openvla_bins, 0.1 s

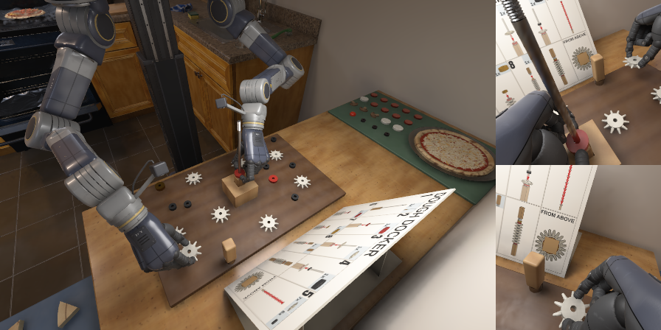R -135 195 498, 34 49 81, 50 64 -59, 17, tips 15 24 125, 15 66 126, 7 44 67, -10 40 60, -21 40 53. L -25 31 634, -39 75 54, -42 -66 62, 15, tips 17 -25 107, 17 -65 108, 6 -44 66, -10 -42 59, -21 -41 53. Base. Camera 584, 2 -69 -72

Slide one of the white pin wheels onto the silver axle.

128 128 128 128 128 128 4 128 128 128 128 128 128 128 128 127 128 128 127 128 128 128 128 128 128 128 128 128 32 128 128 128 128 128 128 128 128 128 128 128 128 128 128 128 128 128 128
